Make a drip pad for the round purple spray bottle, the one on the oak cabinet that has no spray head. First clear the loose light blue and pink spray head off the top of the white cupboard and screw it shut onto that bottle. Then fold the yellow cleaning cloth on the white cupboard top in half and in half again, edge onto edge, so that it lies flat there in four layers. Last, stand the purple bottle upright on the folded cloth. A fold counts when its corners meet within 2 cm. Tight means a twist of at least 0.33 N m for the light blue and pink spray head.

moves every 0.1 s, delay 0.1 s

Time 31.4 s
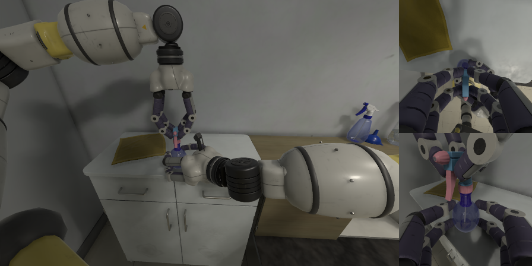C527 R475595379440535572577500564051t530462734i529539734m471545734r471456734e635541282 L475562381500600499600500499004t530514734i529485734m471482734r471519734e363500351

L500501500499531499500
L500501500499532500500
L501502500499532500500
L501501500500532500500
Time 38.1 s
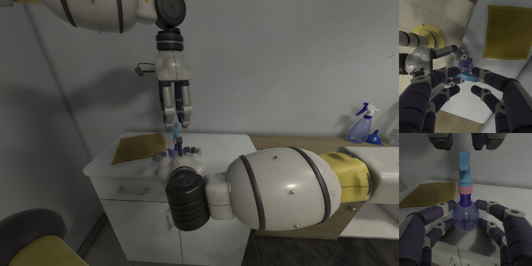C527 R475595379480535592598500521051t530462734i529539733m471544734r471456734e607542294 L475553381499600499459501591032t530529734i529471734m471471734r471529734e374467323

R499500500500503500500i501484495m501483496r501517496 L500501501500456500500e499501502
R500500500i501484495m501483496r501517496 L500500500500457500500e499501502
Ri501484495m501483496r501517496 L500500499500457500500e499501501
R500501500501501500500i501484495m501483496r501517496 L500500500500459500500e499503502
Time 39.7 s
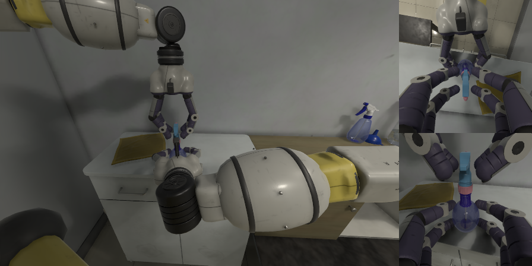C527 R475595379485535593599500516051t530462734i529538733m471544734r471456734e603542295 L475562381499600499400499491032t530529734i529471734m471471734r471529734e369476332

Ri501484495m501483496r501517496 Lt500496500m500504500r500495500
Ri501484495m502483496r502517496 Lt500496500i500504500m500504500r500495500
Ri502484495m502483496r502517496 Lm500504500r500495500
Ri502484495m502483496r502517496 Lt500496500i500504500m500504500r500495500
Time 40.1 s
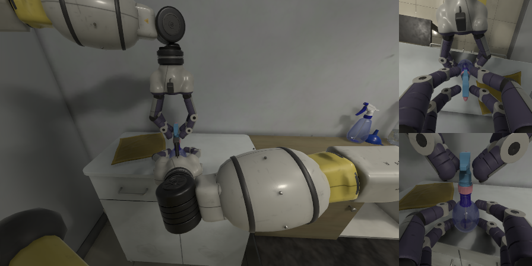C527 R475595379485535593599500516051t530462734i529538733m471544734r471456734e603542295 L475562381499600499400499491022t530523734i529475734m471476734r471523734e369476332

Ri502484495m502483496r502517496 Lt500496500i500504500m500505500r500495500
Ri502484496m502483496r502517496 Lt500496501i500504501m500504500r500501500
Ri502484496m502483496r502517496 Lt500496501i500504501m500499500r500501500
Ri502484495m502483496r502517496 Lt500496500i500504500m500499499
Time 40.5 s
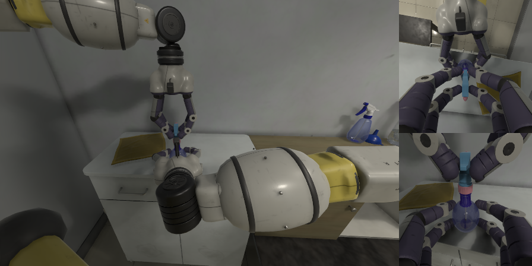C527 R475595379485535593599500516051t530462734i529538733m471544734r471456734e603542295 L475562381499600499400499491013t530518734i529480734m471480735r471520735e369476332

Ri502484495m502483496r502517496 Lt500494500i500506500m500499500
Ri502484495m502483496r502517496 Lt500499500i500506500
Ri502484495m502483496r502517496 Lt500497498i500504498m500503499r500495498
Ri502484495m502483496r502517496 Lt500493496i500509495m500510496r500489496
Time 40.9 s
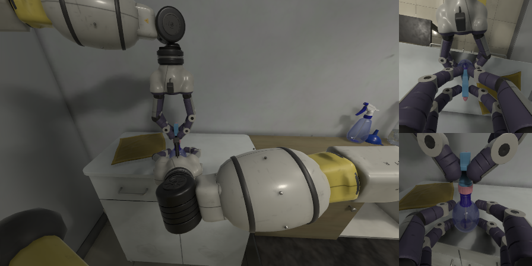C527 R475595379485535593599500516051t530462734i529539733m471544734r471456734e603542295 L475562381499600498400499491006t530515736i529484736m471479735r471521735e369476332

Ri502484496m502483496r502517496 Lt500488495i500514493m500515494r500484494
Ri502484496m502483496r502517496 Li500516493m500515494r500485494
Ri502484495m502483496r502517496
Ri502484495m502483496r502517496
Ri502484495m502483496r502517496 Lm500514495
Ri502484495m502483496r502517496
Ri502484495m502483496r502517496
Ri502484495m502483496r502517496 L501500500500502500500
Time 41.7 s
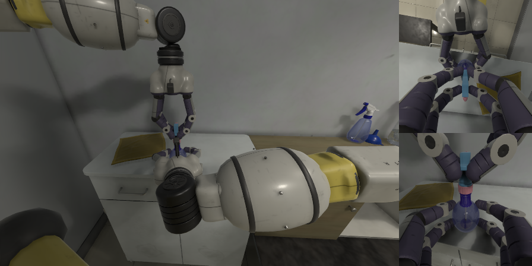C527 R475595379485535593599500516051t530462734i529539733m471544734r471456734e603542295 L475563381499600499400499491004t530514734i529484734m471481734r471518734e369476332

Ri502484495m502483496r502517496 L501500500500510500500
Ri502484496m502483496r502517496 L500500500500519500500
Ri502484496m502483496r502517496 L500500500499526499500
Ri502484496m502483496r502517496 L500501500499530499500
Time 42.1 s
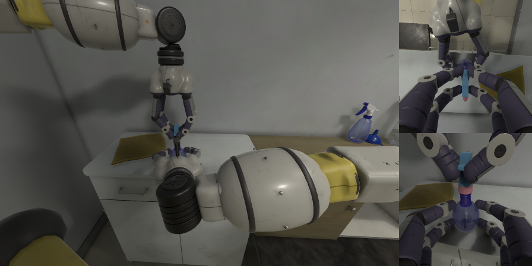C527 R475595379485535593599500516051t530462734i529539733m471544734r471456734e603542295 L475563381499600499400499506004t530514734i529484734m471481734r471518734e368477333

Ri502484495m502483496r502517496 L500501500500532499500
Ri502484495m502483496r502517496 L500501500500533500500
Ri502484495m502483496r502517496 L500501500499533500500
Ri502484496m502483496r502517496 L501501500499532500500
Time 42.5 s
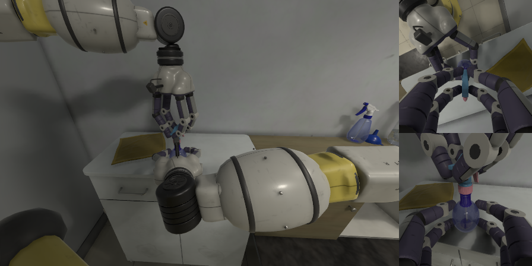C527 R475595379485535593599500516051t530462734i529539733m471544734r471456734e603542295 L475563381500600499415500552004t530514734i529484734m471481734r471518734e366482337

Ri502484496m502483496r502517496 L500501500500532499500
Ri502484496m502483496r502517496 L500501500500532499500
Ri502484495m502483496r502517496 L500501500499531500500
Ri502484495m502483496r502517496 L501501500499531500500
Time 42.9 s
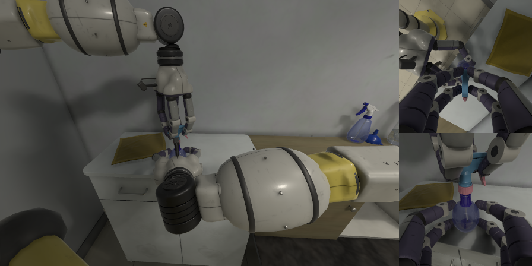C527 R475595379485535593599500516051t530462734i529539733m471544734r471456734e603542295 L475563381500600499450501587004t530514734i529484734m471481734r471518734e365486341

Ri502484496m502483496r502517496 L500501500500532500500
Ri502484496m502483496r502517496 L500501500500532499500
Ri502484496m502483496r502517496 L500501500500531499500
Ri502484496m502483496r502517496 L500501500500531500500
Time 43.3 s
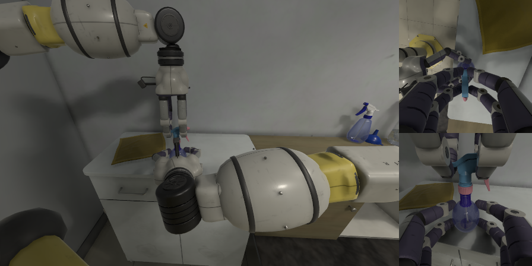C527 R475595379485535593599500516051t530462734i529539733m471544734r471456734e603542295 L475563381499600499497501600004t530514734i529484734m471481734r471518734e364490344

Ri502484495m502483496r502517496 L500500500499532500500
R500500501i502484495m502483496r502517496 L500500500499532499500
Ri502484496m502483496r502517496 L500501500500532499500
Ri502484496m502483496r502517496 L500501500500532499500
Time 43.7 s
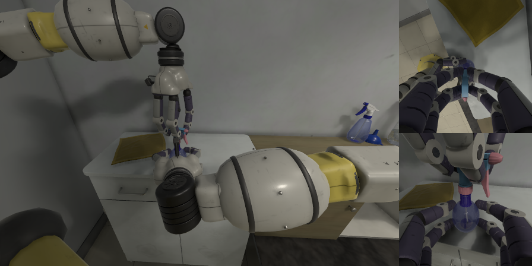C527 R475595379485535593599500516051t530462734i529539733m471544734r471456734e603542295 L475563381499600498545502589004t530514734i529485734m471481734r471518734e364493347

Ri502484496m502483496r502517496 L501501500499532500500
Rt499511496i502484496m502483496r502517496 L500501500499531499500
Ri502484496m502483496r502517496 L500501500499531499500
Ri502484496m502483496r502517496 L500500500500527499500
